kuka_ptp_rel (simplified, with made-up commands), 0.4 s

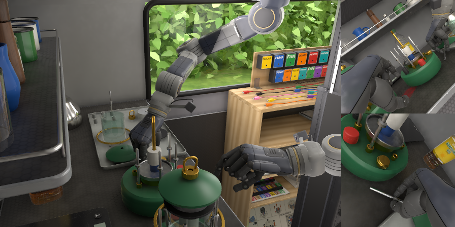R joints 54 61 -99 90 44 -48 27, 538 -172 19, 0 0 -100, 94 35 0, 1, tips 15 35 124, 16 58 125, 6 44 66, -10 40 58, -21 40 53. L joints 85 49 -127 111 -40 -10 80, 459 88 88, 52 -37 -77, -63 44 -64, 29, tips 15 -16 124, 15 -77 125, 6 -44 74, -10 -40 66, -21 -39 59. Torso joints 643. Base. Camera 858 524 503, -45 -80 -40, -87 50 0

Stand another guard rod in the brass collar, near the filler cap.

R: PTP_REL {A1 0.72, A2 -0.26, A3 1.89, A4 3.24, A5 -3.44, A6 -5.23, A7 6.13}
R: GRIP(0.0)
R: SET_middle({middle_x 0.1, middle_y 0.1, middle_z -2.3})
R: SET_ring({ring_x 0.1, ring_y 0.6, ring_z -1.0})
R: SET_little({little_x -0.2, little_y 0.5, little_z -1.4})
L: GRIP(28.8)
